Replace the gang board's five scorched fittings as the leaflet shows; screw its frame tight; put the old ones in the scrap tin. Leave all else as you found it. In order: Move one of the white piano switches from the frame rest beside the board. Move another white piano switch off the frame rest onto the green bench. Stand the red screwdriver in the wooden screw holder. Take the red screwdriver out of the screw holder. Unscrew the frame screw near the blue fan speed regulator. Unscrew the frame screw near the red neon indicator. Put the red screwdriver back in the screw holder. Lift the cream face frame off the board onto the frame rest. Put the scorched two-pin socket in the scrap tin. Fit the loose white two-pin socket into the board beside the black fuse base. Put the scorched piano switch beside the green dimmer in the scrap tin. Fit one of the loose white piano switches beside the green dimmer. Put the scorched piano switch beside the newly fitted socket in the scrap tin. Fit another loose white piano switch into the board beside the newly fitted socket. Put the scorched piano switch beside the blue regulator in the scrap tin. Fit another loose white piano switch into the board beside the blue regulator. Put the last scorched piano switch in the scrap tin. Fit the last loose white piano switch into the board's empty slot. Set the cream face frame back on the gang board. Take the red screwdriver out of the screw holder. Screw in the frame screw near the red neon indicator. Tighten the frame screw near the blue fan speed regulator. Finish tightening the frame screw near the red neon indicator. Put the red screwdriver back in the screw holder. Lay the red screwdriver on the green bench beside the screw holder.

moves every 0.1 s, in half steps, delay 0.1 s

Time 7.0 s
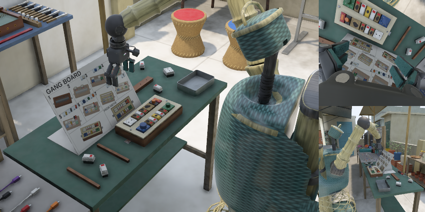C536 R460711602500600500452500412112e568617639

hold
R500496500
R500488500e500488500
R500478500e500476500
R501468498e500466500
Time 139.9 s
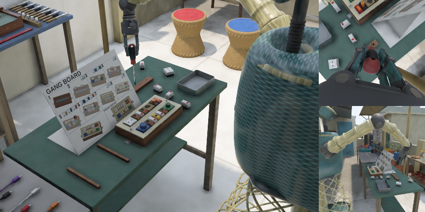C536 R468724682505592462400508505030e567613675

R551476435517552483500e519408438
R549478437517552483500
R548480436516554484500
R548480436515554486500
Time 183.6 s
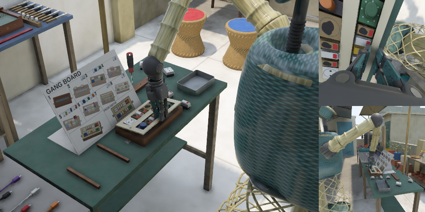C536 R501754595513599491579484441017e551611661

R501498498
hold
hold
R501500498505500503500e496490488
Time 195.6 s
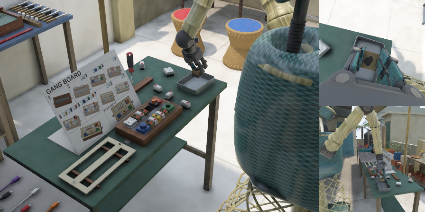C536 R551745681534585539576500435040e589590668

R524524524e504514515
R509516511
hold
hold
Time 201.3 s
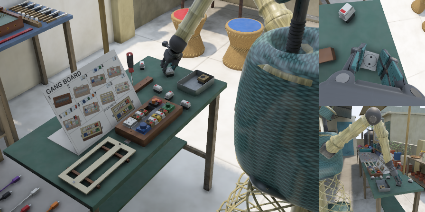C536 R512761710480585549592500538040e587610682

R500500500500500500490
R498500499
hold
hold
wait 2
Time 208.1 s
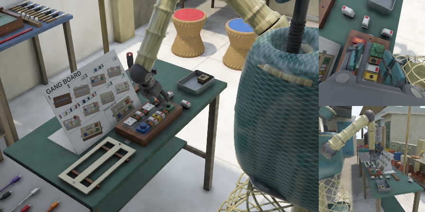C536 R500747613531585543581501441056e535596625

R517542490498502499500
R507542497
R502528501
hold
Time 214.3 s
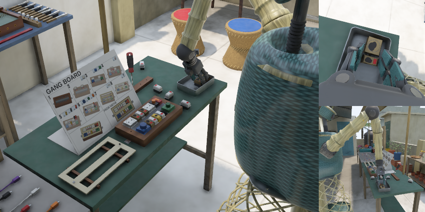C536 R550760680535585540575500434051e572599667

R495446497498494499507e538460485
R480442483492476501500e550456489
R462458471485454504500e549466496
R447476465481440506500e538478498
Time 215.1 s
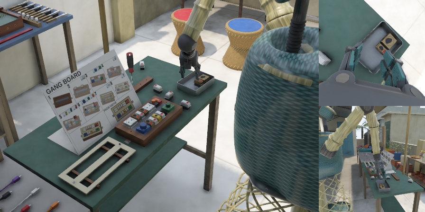C536 R536748670509592539599497484058e585589664

R437496458500428510500e503500502
R438496459506428509500e500506507
R440496457510428510500e500514514
R438498459514430512500e498520520
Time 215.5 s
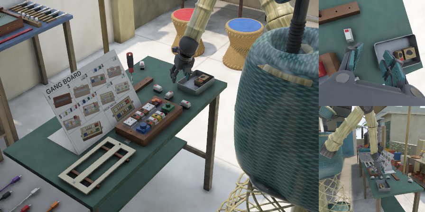C536 R523748661483592537593502538058e585589664

R443502460515434510500e494528525
R456512469513450509500e490536527
R472522480510468507500e488540528
R487518491e492530521
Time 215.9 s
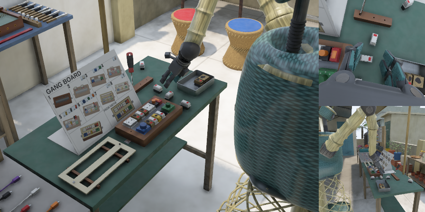C536 R511748653461586533566501575058e582594668

R495506497502496501500
hold
hold
R502514501
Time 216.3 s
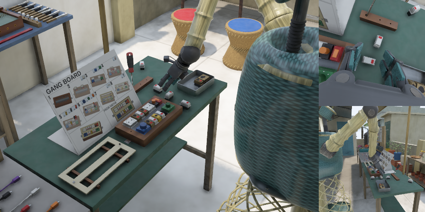C536 R509750652458585532561500580058e581597670

R503530502499498502500
R502538501
R503536500
R501534498
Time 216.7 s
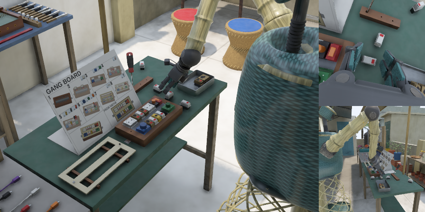C536 R510756653457585531560501580058e580603674

R500528497
R500516497
R501506498
hold
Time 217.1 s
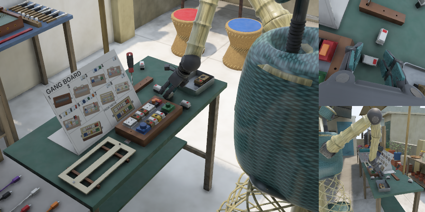C536 R510762652457585531560501580058e577609677

R500498500500500500460
R500498500500500500460
R500500500500500500460
R501500498500500500460
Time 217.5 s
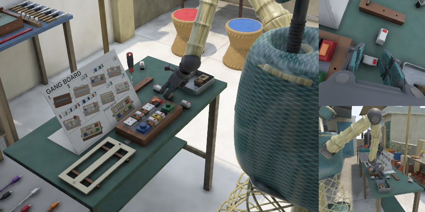C536 R510762652457585531560501580041e577609677

hold
hold
R500476497500502500500
R499452492498506499500
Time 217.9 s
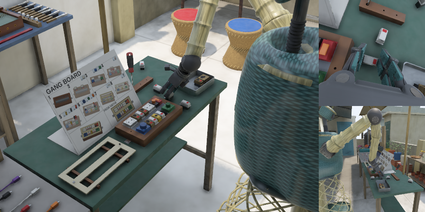C536 R510761652457585531560501580040e577609677

R496444475492524494500
R493450458487544491500
R491460447485556490500e448444417
R491466440487562491500e446456420
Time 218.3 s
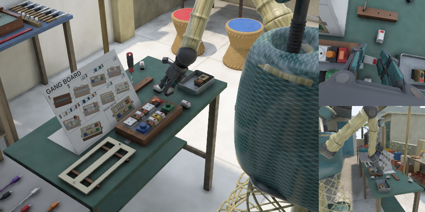C536 R509750646468588534577503564040e575596667

R494470439490566490500e445466425
R492470438494566491500e448474432
R489472439497566493500e451484438
R489474439500566493500e450490443
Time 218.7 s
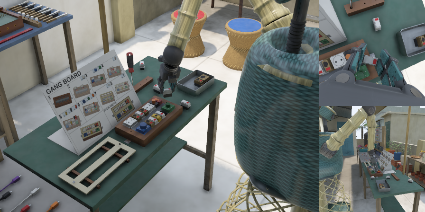C536 R507743633491592538598501521041e564588651

R492476438505568493500e447496440
R491480440509566494500e443502438
R492490443512560494500e441508439
R492498448513554495500e441512441
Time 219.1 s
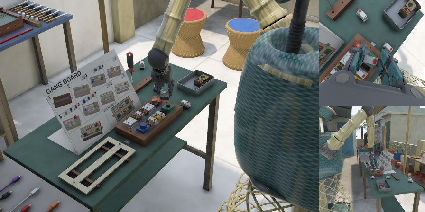C536 R505739620514590541596498472041e553587638

R494512457514546498500e440520446
R494526464514538498500
R496534478508524499500
R498536489503512500500
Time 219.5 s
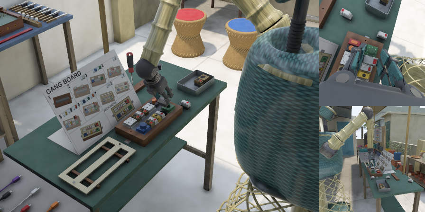C536 R504742611530585543582500443040e540591625

R500524497500504500500
R500508500
hold
hold
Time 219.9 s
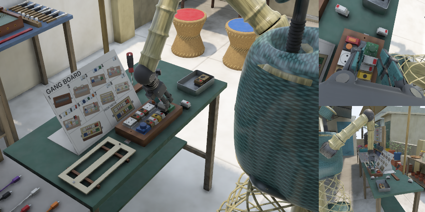C536 R504746611532585542580500440040e535594623

R500514500
R502528501
R500532500e481524499
R500528500e483522500
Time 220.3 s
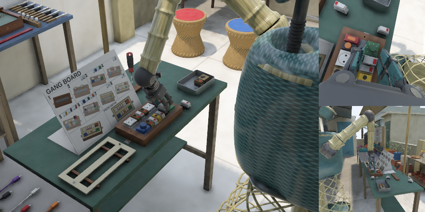C536 R504750611532585542580500440040e533596623

R501526498e484518498
R501526498e483518496
R501528498e483520496
R501524498500500500500e486518500
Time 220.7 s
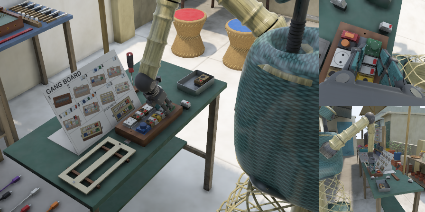C536 R504756611532585543580500440041e530600622

R501522498
hold
hold
R500510500
R500498500
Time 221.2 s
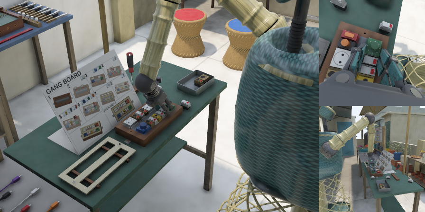C536 R504756611531585543580501440041e529601622

R501496498
hold
hold
R500496497500500500515
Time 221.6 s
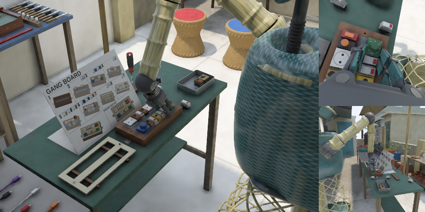C536 R504756611531585543580501440041e529601622

hold
hold
R500500500498500499500
hold
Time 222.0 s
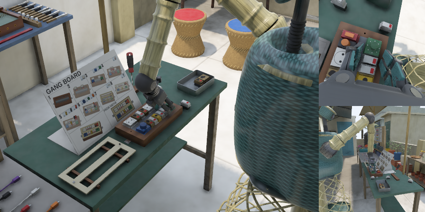C536 R504755610531585543580501440056e529600622

hold
hold
R500478500
R494458501
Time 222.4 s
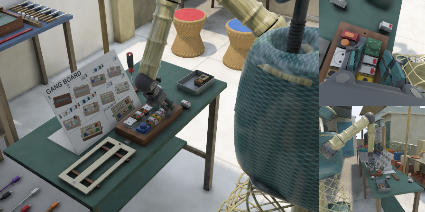C536 R504755611532585543580500440056e530601622

R478456499e520480507
R458468500e508496506
R443482501e494508501
R438492501e485516497
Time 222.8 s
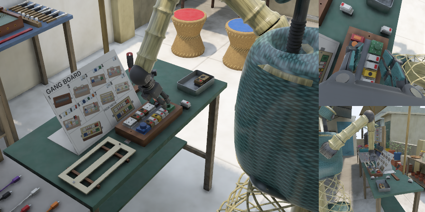C536 R497747611531585543580500440056e533597623

R438500501e479524495
R440508499e475528494
R453520501e473532493
R468532500e473532493
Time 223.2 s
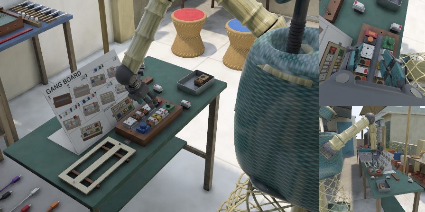C536 R484747611532585542580500440056e529601623

R487540498e476530495
R496536499e481524496
R502524501
hold
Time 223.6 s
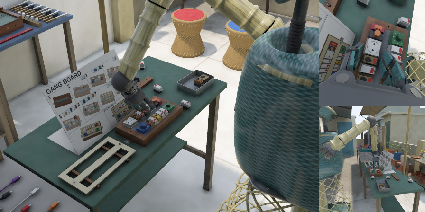C536 R481755611532585543580500440056e524608622

R501500498
R501498498500500500460
R501500498500500500460
R500500500500500500460
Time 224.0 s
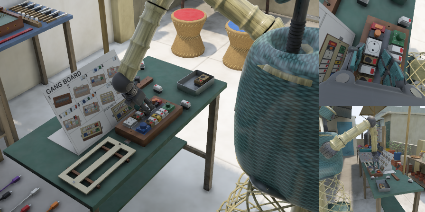C536 R482755611532585543580500440042e524608621

R500500500500500500490
R500500500500500500490
R500500500500500500490
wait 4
R500476500
R500450500
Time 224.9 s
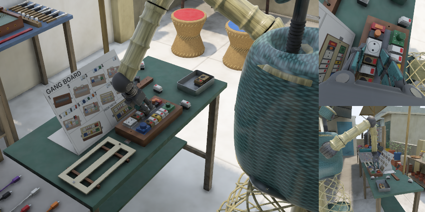C536 R482755611532585543580500440040e524608621

R503436500e531460507
R507442505e532464510
R516450519e536464515
R530460531500502500500e540466523
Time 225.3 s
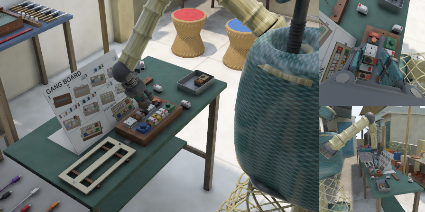C536 R482743612531585543580500440040e530601623

R551476549e545470534
R566490566500502500500e549474542
R575502575501504498500e550480547
R576508576501504498500e548484546
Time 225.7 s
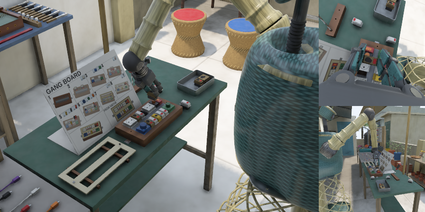C536 R494738624532585542579500439040e540594630

R576510576e548486546
R576508576500502500500e551486546
R576508576500504500500e551488546
R576510576500504500500e550490543
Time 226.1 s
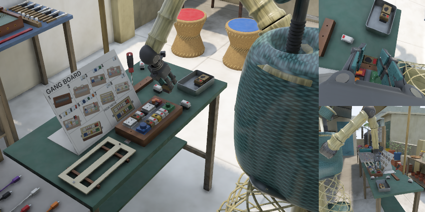C536 R511741640533585541578500437040e551590640

R576510576501504498500e552492541
R576508576e554494541
R576508576502502501500e556494539
R575508575502504501500e556494539
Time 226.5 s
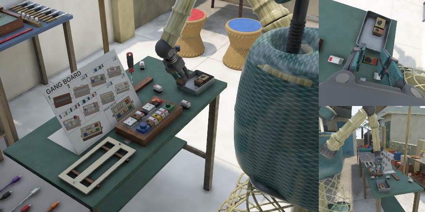C536 R528743657534585540577500436040e563589650

R571510570e551500536
R563514564501502498500e543502533
R545520547
R526524526
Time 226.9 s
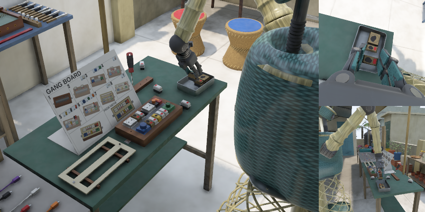C536 R543746672535585540575500434040e575588659

R510518510
hold
hold
hold
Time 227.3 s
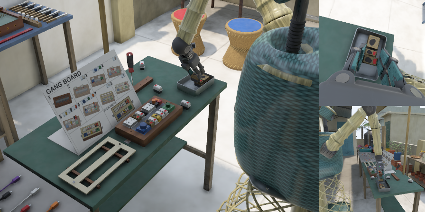C536 R546749674535585540575500434040e574590660

hold
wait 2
R498498499
hold
hold
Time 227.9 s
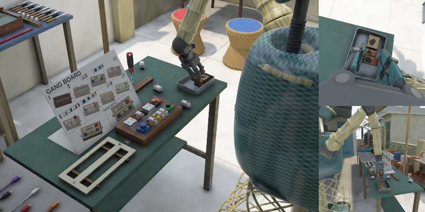C536 R545749674535585540575500434040e574590660

hold
R501514498
R501530498
R500536500e478528514
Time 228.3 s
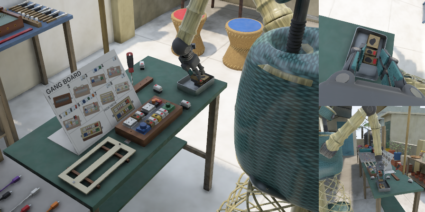C536 R546751674535585540575500434040e573591660

R498536499
R501534498499502502500
R501532498
R498518499
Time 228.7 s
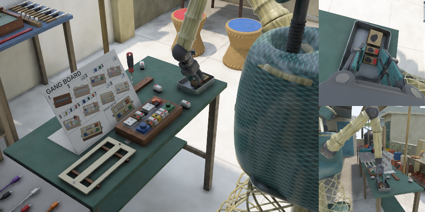C536 R546759674535585540574500433040e568597663

R498506499
hold
hold
R503502500500500500510
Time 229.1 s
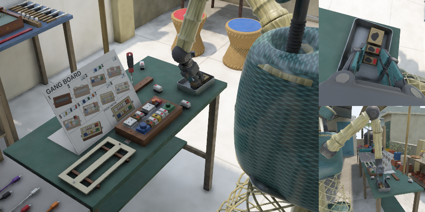C536 R545760674535585540575500433040e566599663

hold
hold
R498498499
R498498499
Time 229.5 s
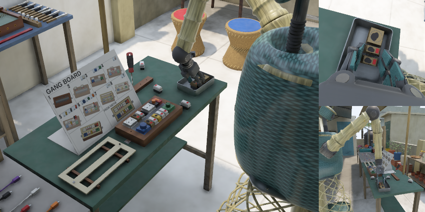C536 R546760674535585540575500433051e566599663

hold
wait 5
R501472498
R499448494500498500507e536462487
R492444473e528462481
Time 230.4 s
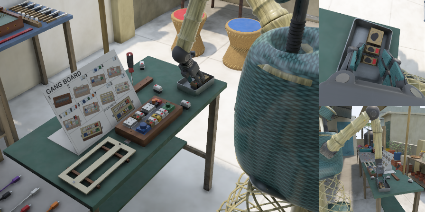C536 R546758674535585539575500433051e568597662

R482456448500498500500e504470471
R471472426501496498500e474478460
R466484410501496498500e456488454
R465490400500496500500e450494453
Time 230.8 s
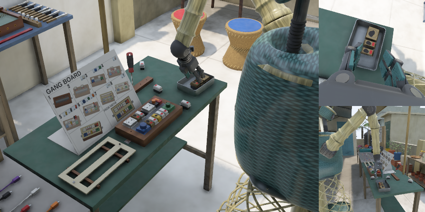C536 R542749664534585541576501435058e569590656

R465494400498494499500e449496451
R467498408498494499500e449500454
R470502418e453504459
R478512438499498502500e459510471
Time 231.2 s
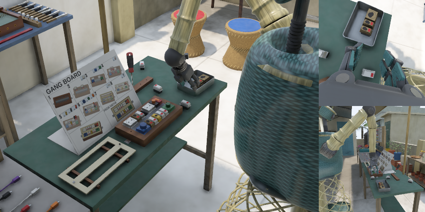C536 R534747643533584542579500438058e558589645

R487520464e467516484
R496516485
hold
hold
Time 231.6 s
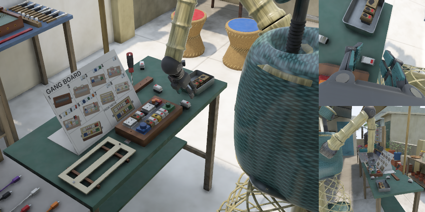C536 R531750634532585543579501439058e550591640

hold
R498516499
R496530499
R496536499
